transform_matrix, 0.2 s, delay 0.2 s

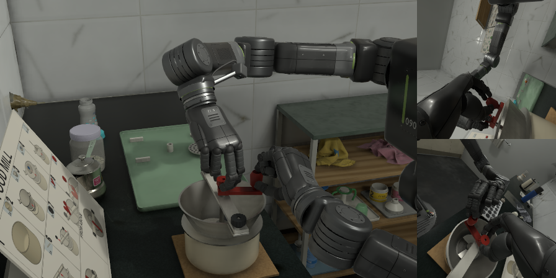R 521 20 172, 0 -1 -100, -24 97 -1, 18, tips 14 29 124, 24 62 125, 6 62 125, -10 40 60, -21 40 54. L 454 46 180, 41 -80 -44, 39 59 -71, 15, tips 15 -32 124, 24 -62 125, 7 -61 125, -10 -40 65, -21 -39 59. Base. Camera 739 738 589, -23 -88 -41, -97 26 -1
right matrix: -0.970 -0.242 -0.002 0.521 -0.242 0.970 -0.014 0.020 0.006 -0.013 -1.000 0.172; gripper: 0.018; thumb: 0.014 0.029 0.124; index: 0.024 0.062 0.125; middle: 0.006 0.062 0.125; ring: -0.010 0.040 0.060; little: -0.021 0.040 0.054
left matrix: -0.822 0.391 0.413 0.454 -0.122 0.589 -0.799 0.046 -0.556 -0.707 -0.436 0.180; gripper: 0.015; thumb: 0.015 -0.032 0.124; index: 0.024 -0.062 0.125; middle: 0.007 -0.061 0.125; ring: -0.010 -0.040 0.065; little: -0.021 -0.039 0.059
base: 0.000 0.000 0.000

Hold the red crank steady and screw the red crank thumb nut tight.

right matrix: -0.967 0.256 -0.002 0.521 0.256 0.967 -0.003 0.020 0.001 -0.003 -1.000 0.172; gripper: 0.003; thumb: 0.017 0.045 0.119; index: 0.023 0.056 0.123; middle: 0.005 0.056 0.122; ring: -0.010 0.041 0.057; little: -0.021 0.041 0.052
left matrix: -0.823 0.391 0.413 0.454 -0.122 0.588 -0.799 0.046 -0.555 -0.708 -0.436 0.180; gripper: 0.014; index: 0.023 -0.062 0.125; ring: -0.010 -0.040 0.066; little: -0.021 -0.040 0.060
